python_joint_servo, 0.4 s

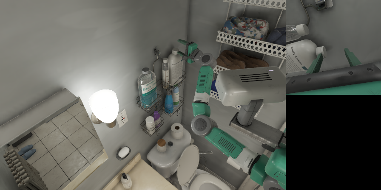R joints 6 80 50 71 3 -60 39, 716 -381 1679, 97 -23 0, 0 0 100, 70. Torso joints 472. Camera 148 471 2235, 55 -48 -68, -72 -68 -10
arm.servo_j([0.113, 1.397, 0.877, 1.244, 0.060, -1.040, 0.681])
arm.gripper.move(0.070)
torso.move(0.472)

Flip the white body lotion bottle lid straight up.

arm.servo_j([0.134, 1.439, 0.859, 1.185, 0.037, -1.022, 0.695])
